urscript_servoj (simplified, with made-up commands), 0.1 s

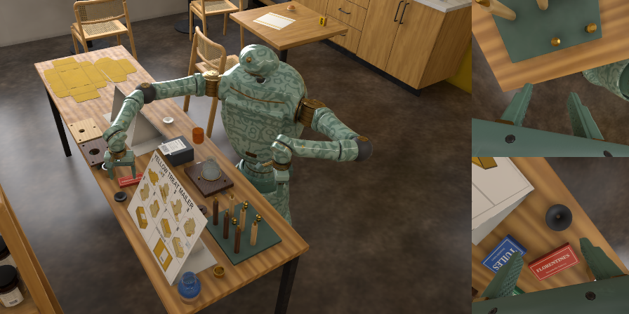R joints 110 44 -102 63 -114 102 -45, 633 -374 115, -1 1 -100, 52 -85 -1, 81. L joints 117 55 -91 116 140 -117 41, 466 245 192, -1 1 -100, -87 -50 0, 50. Torso joints 211. Base. Camera 1548 557 1292, -69 -32 -65, -45 89 4
right: servoj([1.9180, 0.7645, -1.7817, 1.0940, -1.9880, 1.7871, -0.7919])
right: rq_move(68)
left: servoj([2.0348, 0.9641, -1.5924, 2.0305, 2.4431, -2.0500, 0.7132])
left: rq_move(140)
set_torso([0.211])
set_base([0.000, 0.000, 0.0000])

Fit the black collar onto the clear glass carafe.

right: servoj([1.8138, 0.6780, -1.7587, 0.9059, -1.9673, 1.6944, -0.8046])
left: servoj([2.0349, 0.9646, -1.5923, 2.0306, 2.4440, -2.0500, 0.7131])
set_base([0.000, 0.000, 0.0005])
